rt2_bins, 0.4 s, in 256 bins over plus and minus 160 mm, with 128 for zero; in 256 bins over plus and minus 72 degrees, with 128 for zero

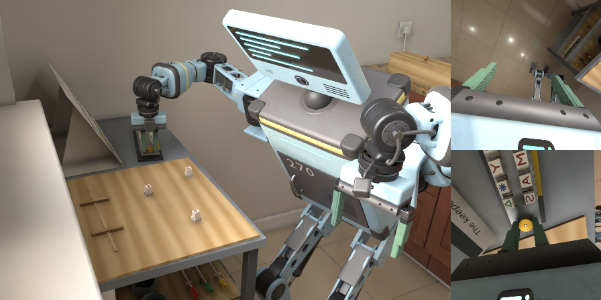R 307 -536 44, 1 0 -100, -88 48 -1, 25. L 421 323 229, 0 0 -100, 0 -100 0, 110. Base. Camera 1056 626 697, -62 -65 -43, -74 68 3

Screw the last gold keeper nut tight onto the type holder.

0 128 128 128 129 128 47 205 128 128 128 128 128 128 0 128 128 128
